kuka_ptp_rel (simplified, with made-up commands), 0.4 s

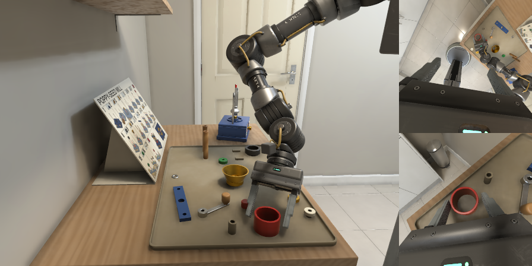R joints 53 39 -114 103 13 -40 -105, 494 -157 895, 61 37 -71, 51 -86 0, 72. L joints 154 -13 -132 87 -26 64 -156, 455 -49 1431, 0 0 -100, 0 -100 0, 110. Torso joints 934. Base. Camera 876 193 1275, -48 -81 -34, -86 51 -1

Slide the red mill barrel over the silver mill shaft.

R: PTP_REL {A1 -0.13, A2 -0.44, A3 0.09, A4 -0.83, A5 -0.18, A6 0.37, A7 0.25}
L: PTP_REL {A1 -0.09, A2 0.00, A3 -0.12, A4 -0.10, A5 0.03, A6 0.03, A7 -0.09}
